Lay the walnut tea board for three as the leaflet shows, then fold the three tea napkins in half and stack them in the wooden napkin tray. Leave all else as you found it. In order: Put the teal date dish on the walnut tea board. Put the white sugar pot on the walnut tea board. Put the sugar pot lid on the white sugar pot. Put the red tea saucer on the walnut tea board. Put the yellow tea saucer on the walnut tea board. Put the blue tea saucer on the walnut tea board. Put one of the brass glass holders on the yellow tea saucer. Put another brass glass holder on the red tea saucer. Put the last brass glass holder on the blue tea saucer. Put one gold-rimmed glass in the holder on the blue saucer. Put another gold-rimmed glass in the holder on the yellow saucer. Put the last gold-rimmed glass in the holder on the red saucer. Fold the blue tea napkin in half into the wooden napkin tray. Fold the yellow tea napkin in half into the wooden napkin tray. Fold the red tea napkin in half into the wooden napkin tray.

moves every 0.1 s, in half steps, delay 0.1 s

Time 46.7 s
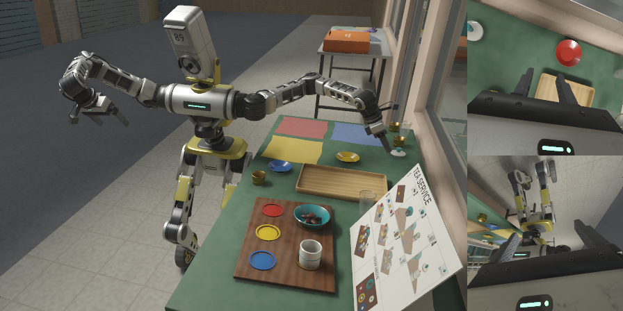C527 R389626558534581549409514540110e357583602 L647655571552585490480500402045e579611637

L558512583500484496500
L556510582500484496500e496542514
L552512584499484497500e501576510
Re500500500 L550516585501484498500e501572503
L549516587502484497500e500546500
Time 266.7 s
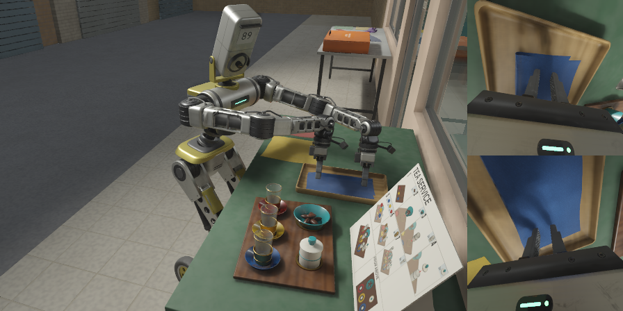C527 R580686565494597475470474408022e521622545 L621686551497597474470474408022e591636630

R501504498 L500504500
hold
R499504502 L501502503
R500504504 L502502504
R501504505 L501502505
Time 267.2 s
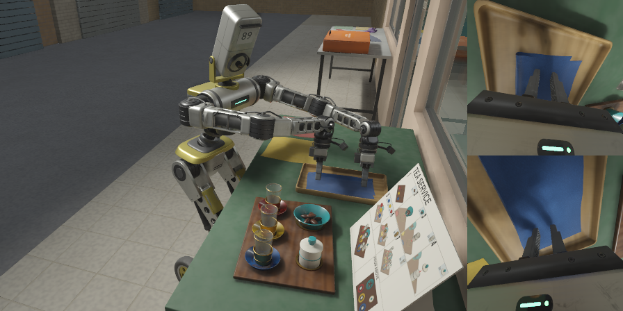C527 R580687565494597475470474408022e521623545 L621687552497597474470474408022e591636630

R501504505 L501502505
R503506506 L503504506
R502506508 L503504506
R502504508 L503504506
R500506507 L503506506
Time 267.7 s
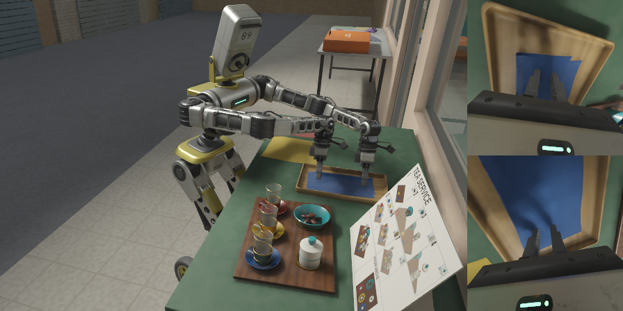C527 R581687566494597475470474408021e521623546 L622687553497596474470474408022e592636632

R500506507 L502506508
R500506507 L502506508
R501506505
hold
hold
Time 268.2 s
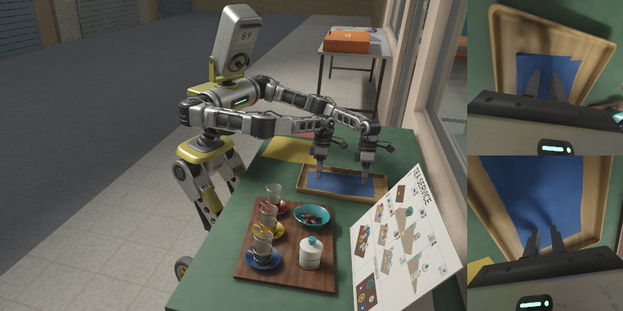C527 R581687567494597475470474408021e522623547 L622687555497596474470474408022e592637634

R501504503
hold
hold
R500504500
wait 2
R499504497 L499506497
R499504495 L499506495
R498504492 L498506492
R498504492 L498506492
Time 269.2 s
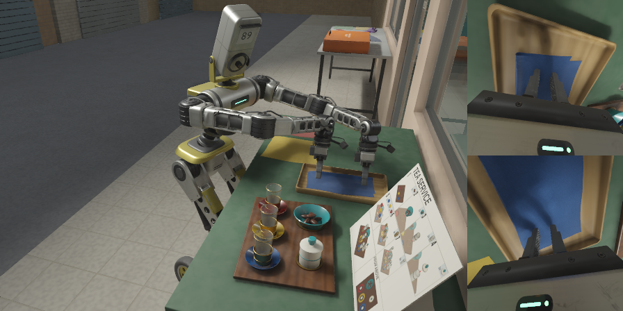C527 R581687567494597475470474408022e522623546 L622687554497597474470474408022e592637633

R496502491 L496504491
R496502491 L496504491
R498502492 L498502492
R500502493 L498502492
R498500492 L498502492
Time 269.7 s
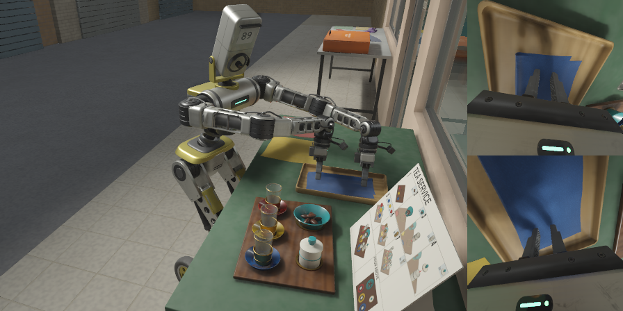C527 R580687565494597475470474408022e521623545 L622687552497597474470475408022e591636631

R498500492 L498502492
R498500492 L498502492
R497502494 L498502492
hold
R501500498
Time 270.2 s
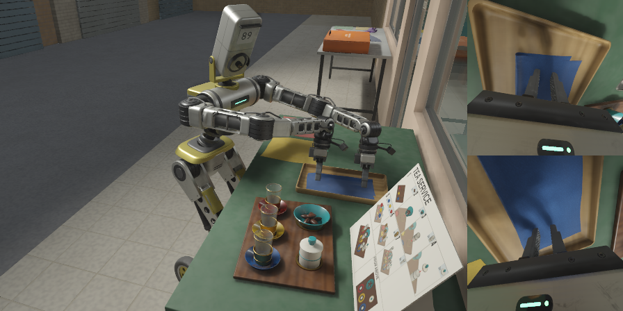C527 R580687563494597475470474408022e520623543 L621687550497597474470474408022e590636629

hold
R500502500
hold
hold
R500496500 L499496497499498502500
R499492497 L498492496497498501500
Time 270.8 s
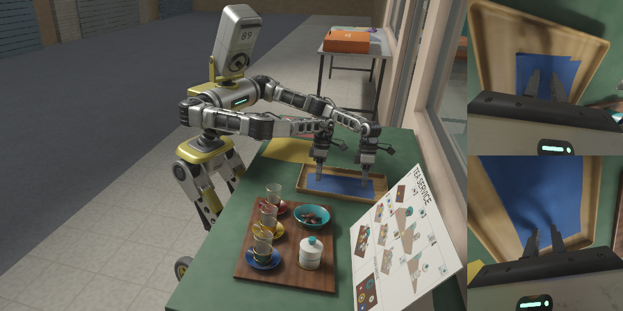C527 R580687563494597475470474408022e520623543 L621687550497597474470474408022e590636628

R498486492 L494486490496500500500
R495486485500500500478 L492484486496500500478
R493490477497502501500 L487488478493500500500
R493496473496502502500 L485496475490500501500
R492498470496500502500 L484500472490498501500
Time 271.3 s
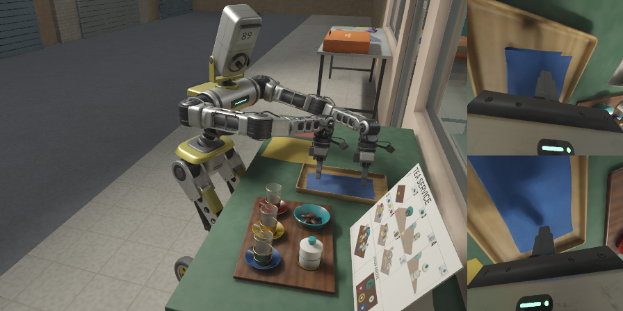C527 R578683559493596474470473409000e519621541 L619683546496595469471470409000e590635628

R492500467495500501500 L483500469491498499500
R492500467495500501500 L485498470491500499500
R492500470495500501500 L487500471490500501500
R492500470495500501500 L487502471492500502500
R491504472495500501500 L488504472495500501500
